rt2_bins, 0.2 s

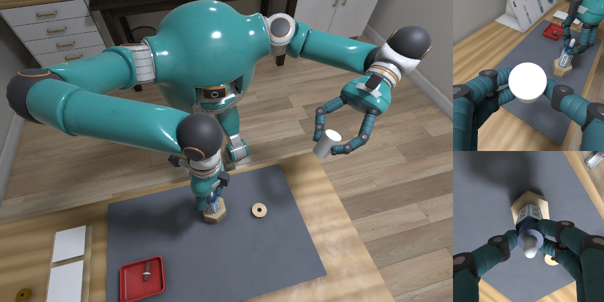R 525 -152 969, 0 0 -100, -74 68 0, 17, tips 0 -17 145, 12 17 146, -12 16 146. L 551 102 1096, 35 -79 -51, -92 -40 0, 25, tips 0 22 145, 12 -20 146, -12 -21 146. Base. Camera 744 -187 1496, -52 18 -84, 35 94 -1

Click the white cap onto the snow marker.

0 127 127 129 128 128 43 251 128 128 128 128 129 129 128 129 129 128 128 128 128 128 128 235 128 128 128 128 128 128 128 128 128 128 128 128
